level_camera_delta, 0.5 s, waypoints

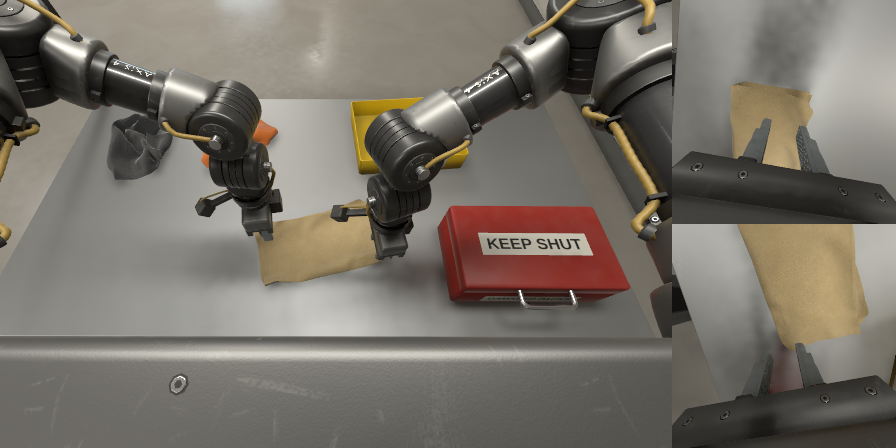R 89 578 270, -1 100 6, -16 -7 99, 33. L -147 576 312, 0 100 2, -15 -2 99, 36. Base. Head 0 61. Camera 675, 0 87 48, 100 0 0

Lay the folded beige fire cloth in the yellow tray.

R455514478499493500500 L521507585491494498500 B500500500
